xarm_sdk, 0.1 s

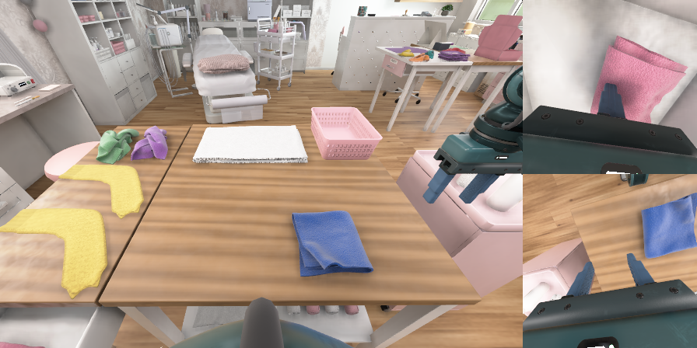R 392 -359 990, 0 0 -100, 1 100 0, 60. L 149 529 675, 0 -1 -100, -2 100 -1, 0. Base. Head 0 40. Camera 114 0 1278, 77 0 -64, 0 -100 0
right.set_servo_cartesian([392.2, -358.9, 990.0, -179.8, -0.2, 179.6])
right.set_gripper_position(464)
left.set_servo_cartesian([149.4, 528.9, 674.8, -179.5, 0.2, -179.0])
left.set_gripper_position(0)
base.move(0.0, 0.0, 0.0)
head.move(0.1, 40.1)

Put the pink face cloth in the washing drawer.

right.set_servo_cartesian([392.5, -358.7, 989.9, -179.8, -0.2, 179.6])
left.set_servo_cartesian([149.4, 525.9, 673.8, -179.5, 0.2, -179.0])
base.move(0.0, -0.2, 0.0)
